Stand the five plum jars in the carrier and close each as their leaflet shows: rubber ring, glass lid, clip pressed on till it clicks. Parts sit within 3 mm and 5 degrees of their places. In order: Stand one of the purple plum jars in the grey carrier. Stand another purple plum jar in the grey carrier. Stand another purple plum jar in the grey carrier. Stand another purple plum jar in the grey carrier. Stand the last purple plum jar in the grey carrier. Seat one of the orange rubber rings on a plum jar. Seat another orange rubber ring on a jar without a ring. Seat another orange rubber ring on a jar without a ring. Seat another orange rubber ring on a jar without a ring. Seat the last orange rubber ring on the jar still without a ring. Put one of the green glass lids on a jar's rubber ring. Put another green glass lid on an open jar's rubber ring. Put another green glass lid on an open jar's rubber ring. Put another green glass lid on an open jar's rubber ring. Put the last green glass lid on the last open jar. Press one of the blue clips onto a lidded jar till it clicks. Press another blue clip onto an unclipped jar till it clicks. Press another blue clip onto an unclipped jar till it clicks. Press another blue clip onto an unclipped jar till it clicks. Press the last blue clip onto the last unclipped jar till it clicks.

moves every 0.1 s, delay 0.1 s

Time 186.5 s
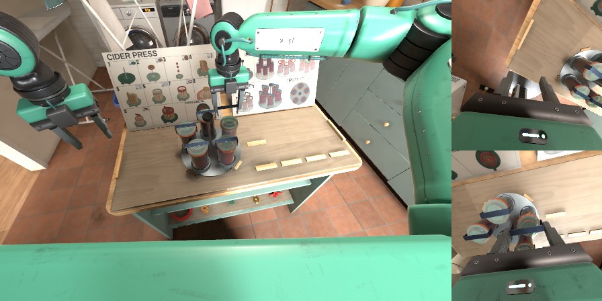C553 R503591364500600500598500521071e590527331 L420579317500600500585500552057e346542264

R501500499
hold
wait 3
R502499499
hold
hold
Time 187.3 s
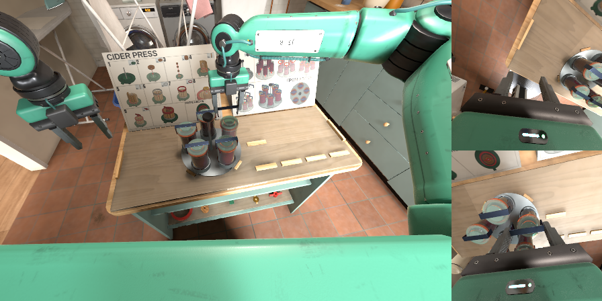C553 R503591364500600500598500521071e590528331 L420579317500600500585500552057e346542264

hold
R502508499
R503516498
R503518498
R502514497
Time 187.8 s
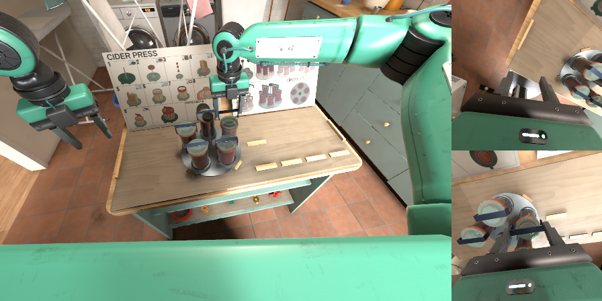C553 R504596364500600500598500521071e591529332 L420579317500600500585500552057e346542264

R502509494
R502503490
R503500489
R503500490
R502501494
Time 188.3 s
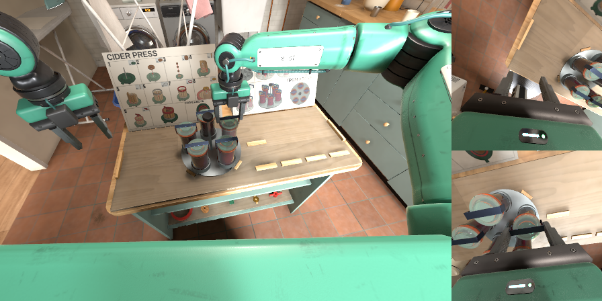C553 R505599361500600501598500521071e592531332 L420579317500600500585500552057e346542264

R501503497
R501507499
R501510499
R501511499
R501512499
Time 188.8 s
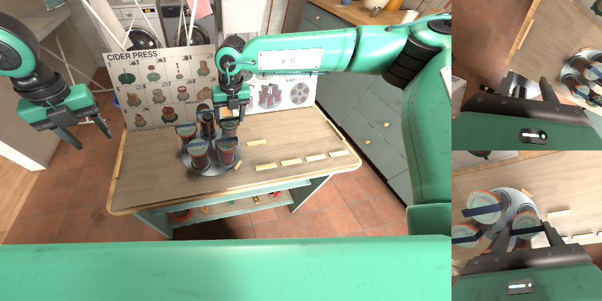C553 R505600360500600501598500521071e593532332 L420579317500600500585500552057e346542265

R501509499
R501506499
R501499499
R501493498
R501491498e498493499
hold
